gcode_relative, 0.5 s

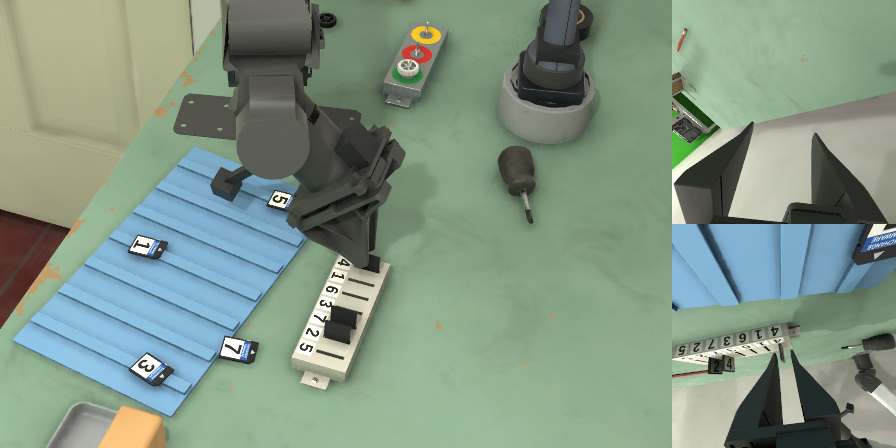R 270 -179 36, 12 68 -72, -98 20 2, 18. L 305 244 119, 60 -15 -78, -35 83 -43, 75. Camera 984 -139 801, -70 -6 -71, -12 99 3

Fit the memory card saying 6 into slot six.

T1 G91 G1 X2.7 Y0.0 Z0.2 A0.1 B-0.6 C-0.1 S0.0
